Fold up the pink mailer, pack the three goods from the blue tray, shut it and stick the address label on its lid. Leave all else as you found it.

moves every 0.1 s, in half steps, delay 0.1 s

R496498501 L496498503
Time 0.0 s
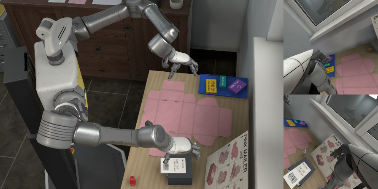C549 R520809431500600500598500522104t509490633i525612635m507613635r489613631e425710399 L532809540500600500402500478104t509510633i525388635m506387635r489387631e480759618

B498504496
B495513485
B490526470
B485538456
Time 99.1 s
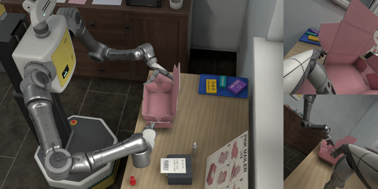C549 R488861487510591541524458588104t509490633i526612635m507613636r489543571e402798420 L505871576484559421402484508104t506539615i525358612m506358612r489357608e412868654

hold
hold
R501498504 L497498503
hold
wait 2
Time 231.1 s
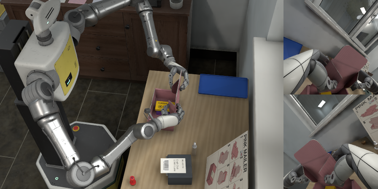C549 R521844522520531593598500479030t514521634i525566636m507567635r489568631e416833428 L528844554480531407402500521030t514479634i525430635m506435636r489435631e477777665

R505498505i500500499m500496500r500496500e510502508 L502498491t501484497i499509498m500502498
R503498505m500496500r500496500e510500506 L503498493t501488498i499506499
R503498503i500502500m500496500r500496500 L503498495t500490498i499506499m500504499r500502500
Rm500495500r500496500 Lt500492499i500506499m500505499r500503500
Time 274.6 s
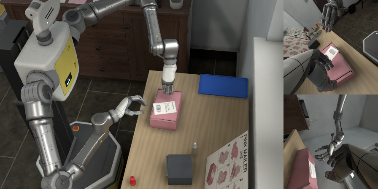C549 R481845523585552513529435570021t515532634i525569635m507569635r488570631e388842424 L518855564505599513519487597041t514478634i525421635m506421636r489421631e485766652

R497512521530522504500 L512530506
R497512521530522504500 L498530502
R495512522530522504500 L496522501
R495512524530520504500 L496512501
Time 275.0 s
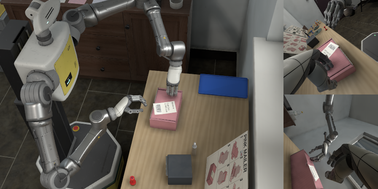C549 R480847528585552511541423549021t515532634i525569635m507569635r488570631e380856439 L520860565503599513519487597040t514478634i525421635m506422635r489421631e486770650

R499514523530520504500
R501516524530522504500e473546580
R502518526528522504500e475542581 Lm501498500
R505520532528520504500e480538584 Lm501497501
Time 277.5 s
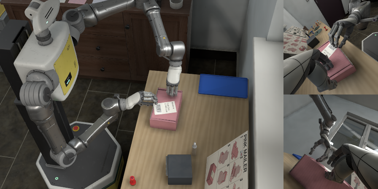C549 R495861546584553508553415505024t515529635i525569635m507569635r488570631e382873477 L520860565504599512519487597041t514478634i525421635m506420635r489421631e486770651

R504488499t501503499
R504488499t501505499
R505486497 L496510501
R507488494t501506499 Lm501498501
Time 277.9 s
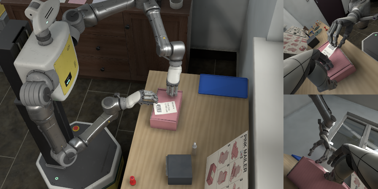C549 R496858545584553508553415505021t515532634i525569635m507569635r488570631e383873478 L520860565504599512519487597041t514478634i525421635m506420635r489421631e486770651

R506490492t500501500
R506492490t500499500
R507492486
R507494484e509496486
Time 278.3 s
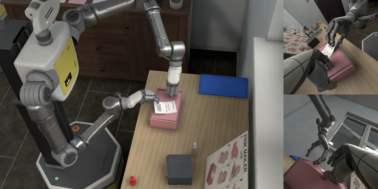C549 R498857543584553508553415505021t516532634i525569635m507569635r488570631e384873477 L520860565504599512519487597041t514478634i525421635m507421635r489421631e486770651

R504494483e509496484
R504496481e505496485
R501498479e501496485
R502498481
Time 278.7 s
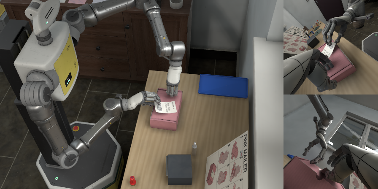C549 R499856540584553508553415505021t516532634i525569635m507569635r488570631e384872474 L520860565504599512519487597041t514478634i525421635m507421635r489421631e486770651

R502498481
R502498481
R501498485 Lm500498502
R500498492 Li500495500
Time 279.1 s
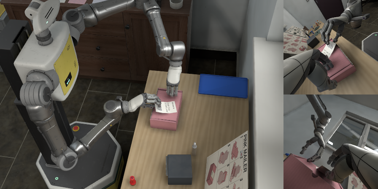C549 R499856536584553508553415505021t516532634i525569635m507569635r488570631e384871471 L520860565504599512519487597041t514478634i525421635m507421635r489421631e486770651

hold
hold
Li501497501
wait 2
R500500500 Lm500497501
Li501498500
R500498498
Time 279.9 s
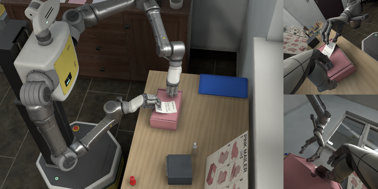C549 R500856536584553508553415505021t516532634i525569635m507569635r488570631e384871471 L520860565504599512519487597041t514478634i525420636m507421636r489421631e486770651

R500498498 Lm500496501
hold
Rt500501500i500498500m500498500r500498500 Li500499501
R499498496t501504500i500495500m500495500r500495500
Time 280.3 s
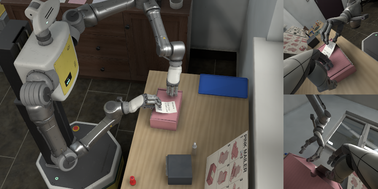C549 R500856536585553508553415505021t516532634i525569635m507569635r488569631e384871471 L520860565504599512519487597041t514478634i525419635m507421635r489421631e486770651

R499500494i500495500m500495500 Li501500501
Rt501504500i500495500m500495500r500495500
R500500498t500503501i500495500m500495500r500495500
Rt500503501i500495500m500495500r500495500
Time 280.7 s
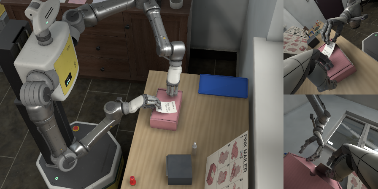C549 R500856535585553508553415505010t516537634i525563636m507562636r488563631e384871470 L520860565503599512519488597041t514478634i525420636m506421635r489421631e486770651

Rt501504500i500494500m500495500r500495500
Rt501506500i500494500m500494500r500495500 Li501500500
Rt501506500r500495500 Li500501500
Rt501505500r500497500
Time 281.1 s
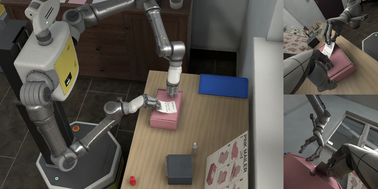C549 R500856535585553508553415505000t517541635i525556636m507556636r488557632e384871470 L520860565503599512519488597041t514478634i525420636m507421635r489421631e486770651

Rt500505498i499496499m500498499r500496500
Rt501512495i498492497m500496497r500496500
Rt502520492i497488495m499493496
Rt502521491i498488494
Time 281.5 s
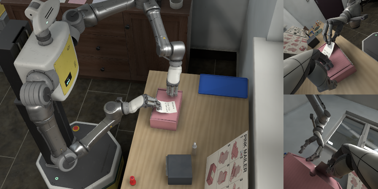C549 R500856535584553508553415505000t517543634i524555636m507556635r488552632e384871470 L520860565503599512519488597041t514478634i525420636m506421635r489421631e486770651

Rt502521492i498488495m499493497
Rt502520492
R502490500t502520492 Li500502500
R506484501t502520492
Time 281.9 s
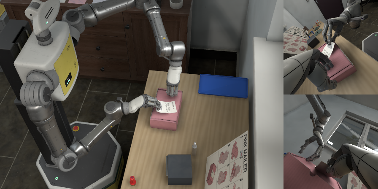C549 R500855535585553508553415505000t517544634i526555636m506556636r488552632e384871470 L520860565503599512519488597041t514478634i525420636m506421635r489421631e486770651

R511480502t502520492
R511482502t502520492 Lm501497501
R510482500t502520492
R508482500t502520492
